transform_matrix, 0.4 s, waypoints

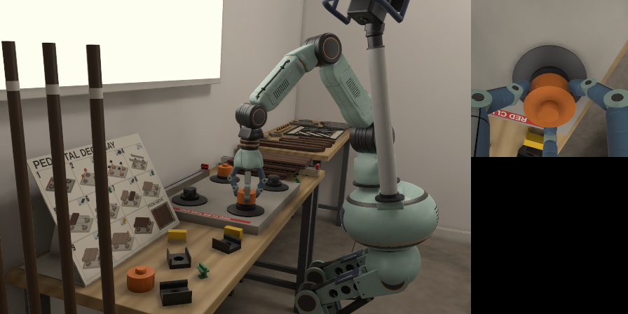R 306 379 83, 0 1 -100, -98 20 0, 52, tips 0 -34 146, 29 16 146, -29 18 146. Base. Camera -94 1638 499, 32 -92 -22, -94 -34 5
matrix: -0.203 -0.979 0.001 0.306 -0.979 0.203 0.007 0.379 -0.007 0.001 -1.000 0.083; gripper: 0.052; thumb: 0.000 -0.034 0.146; index: 0.029 0.016 0.146; middle: -0.029 0.018 0.146
base: 0.000 0.000 0.000

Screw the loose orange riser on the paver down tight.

matrix: -0.898 -0.439 0.002 0.305 -0.439 0.898 0.010 0.379 -0.006 0.008 -1.000 0.082; gripper: 0.037; thumb: 0.000 -0.020 0.142; index: 0.013 0.008 0.140; middle: -0.013 0.005 0.139
